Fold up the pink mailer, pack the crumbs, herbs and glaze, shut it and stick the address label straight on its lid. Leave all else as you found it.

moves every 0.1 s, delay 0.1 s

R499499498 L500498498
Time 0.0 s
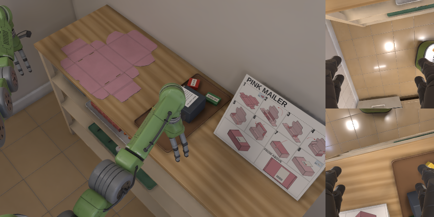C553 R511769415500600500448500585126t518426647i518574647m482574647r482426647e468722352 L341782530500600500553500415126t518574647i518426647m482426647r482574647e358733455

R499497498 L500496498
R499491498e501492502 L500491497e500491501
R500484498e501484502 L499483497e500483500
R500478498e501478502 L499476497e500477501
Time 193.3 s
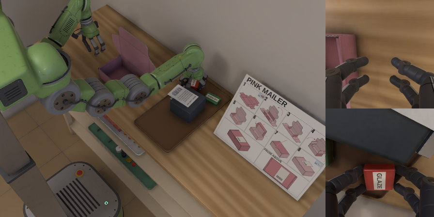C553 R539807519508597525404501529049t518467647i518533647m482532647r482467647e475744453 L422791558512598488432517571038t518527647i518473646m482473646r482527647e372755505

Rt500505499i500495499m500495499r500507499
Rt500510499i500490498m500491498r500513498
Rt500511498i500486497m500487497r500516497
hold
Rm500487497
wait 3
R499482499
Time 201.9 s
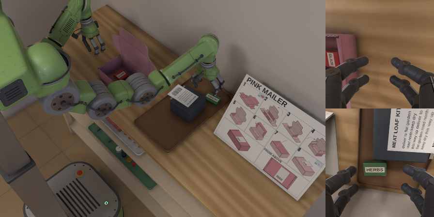C553 R554785494509599505418505558078t518453647i518547647m482547646r482453647e484735449 L422791558512598488432517571038t518527647i518473646m482473646r482527647e372755505

hold
Re500489501
Re500488502
Re501486502
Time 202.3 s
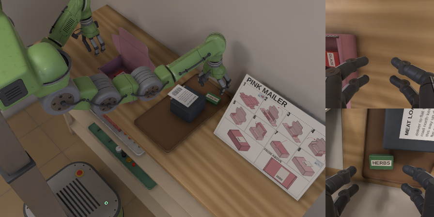C553 R559784495510599506418505557078t518453647i518547647m482547646r482453647e487731450 L422790558512598488432517571038t518527647i518473646m482473646r482527647e372755505

Re501486502
R498500501
hold
hold
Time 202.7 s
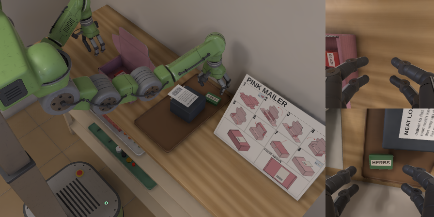C553 R559784496511599506418506557078t518453647i518547647m482547646r482453647e487731451 L422791558512598488432517571038t518527647i518473646m482473646r482527647e372755505

Re501486502
Re501486502
Re501486502
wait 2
R499514500500501500500
R501529501
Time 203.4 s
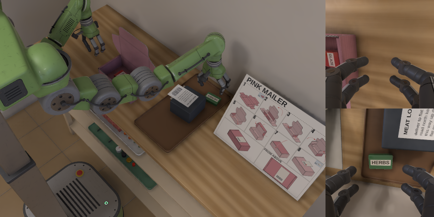C553 R559785496511599506418506557078t518453647i518547647m482547646r482453647e487731451 L422791558512598488432517571038t518527647i518473646m482473646r482527647e372755505

R501537501500501500500
R500538500
R498534500
R498525499
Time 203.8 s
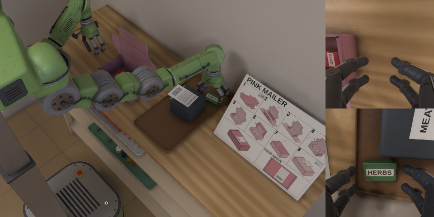C553 R559802496510599505419505558078t518453647i518547647m482547646r482453647e488731451 L422791558512598488432517571038t518527647i518473646m482473646r482527647e372755505

R498512499
R498503499
hold
Rt500503500i500497500m500497500r500503500
